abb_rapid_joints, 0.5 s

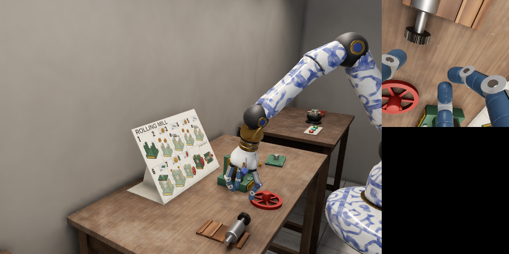R joints -12 26 24 109 -29 41 61, 478 220 930, 21 -4 -98, 97 -11 21, 37, tips 0 -56 147, 10 6 147, -10 5 147. Torso joints 520. Base. Camera 100 1064 1402, 53 -80 -28, -83 -56 1
MoveAbsJ [-12.4,26.3,24.2,109.1,-29.4,41.4,61.5], vmax, fine, tool0;
g_MoveTo 37.3;
Set_thumb [0.0,-56.3,146.8];
Set_index [10.4,5.7,146.9];
Set_middle [-10.3,5.5,146.6];
Set_torso [520.5];
Set_base [0.0,0.0,0.0];

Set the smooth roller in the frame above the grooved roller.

MoveAbsJ [-22.4,39.9,26.1,94.6,-31.8,54.4,55.8], vmax, fine, tool0;
g_MoveTo 37.9;
Set_thumb [0.0,-56.6,146.4];
Set_index [10.4,5.8,146.9];
Set_middle [-10.4,5.6,146.6];
Set_base [0.0,-0.1,0.0];
